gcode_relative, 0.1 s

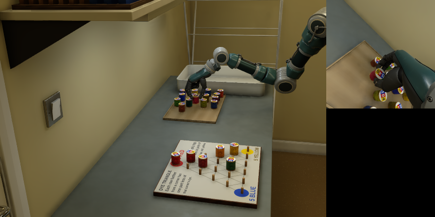R 290 -642 84, 3 -4 -100, 65 -76 5, 24, tips 15 27 124, 24 67 125, 6 67 125, -10 40 61, -21 40 55. Base. Camera 1589 512 708, -64 -68 -37, -72 69 -4

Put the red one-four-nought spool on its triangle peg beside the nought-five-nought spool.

G91 G1 X15.0 Y11.8 Z8.2 A0.0 B0.0 C1.8 S10.0
M100 (little) 0.8 0.5 -1.0
